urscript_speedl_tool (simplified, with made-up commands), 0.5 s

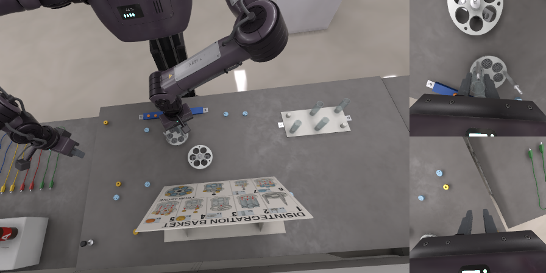R -500 634 226, 0 100 0, -95 0 31, 23. L -158 737 356, 0 100 0, -90 0 -45, 25. Base. Camera 790, -8 92 39, 100 9 0

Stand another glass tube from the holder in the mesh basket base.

right: speedl(in_tool([0.000, 0.000, 0.000, 0.00, 0.00, 0.00]), a=5)
right: rq_move(203)
left: speedl(in_tool([0.001, -0.002, -0.039, 0.00, 0.00, 0.00]), a=5)
left: rq_move(161)
set_base([0.000, 0.000, 0.000])
